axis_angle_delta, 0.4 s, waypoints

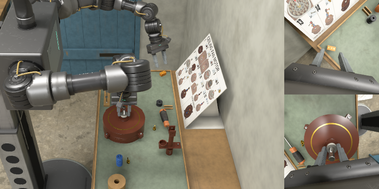R 405 -18 112, 0 0 -100, -100 -1 0, 33. L 606 386 78, 24 -37 -90, -83 -55 1, 46. Base. Camera 405 -1148 1294, 5 73 -69, 100 -4 4

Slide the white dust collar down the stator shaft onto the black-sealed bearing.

right position: 0.0 0.0 -1.0; rotation: 0.75 -0.66 0.05 0.3; gripper: 3.0
left position: 0.0 0.0 0.0
base: 0.0 0.0 0.0
